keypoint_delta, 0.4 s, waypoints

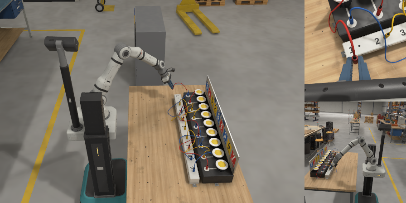R 183 1328 1900, 50 86 -10, -19 0 -98, 12. Base. Camera 1480, 1 62 79, 100 -1 0

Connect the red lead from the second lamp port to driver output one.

R511549480544464487549464509 B500500500
